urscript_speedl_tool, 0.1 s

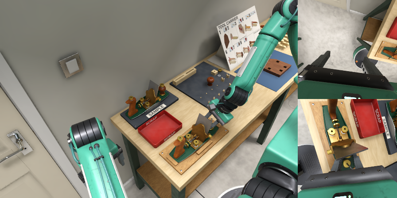R 206 812 663, -47 88 5, -52 -32 79, 34. L -189 634 336, 0 100 0, 72 0 70, 110. Base. Camera 894, -6 69 73, 100 9 0

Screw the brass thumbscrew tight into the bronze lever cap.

speedl(in_tool([-0.004, 0.007, 0.004, -1.38, 0.00, 0.01]), a=5) # right
rq_move(176) # right
speedl(in_tool([0.008, 0.011, -0.002, 0.00, 0.00, 0.00]), a=5) # left
rq_move(0) # left
set_base([0.000, 0.000, 0.00])
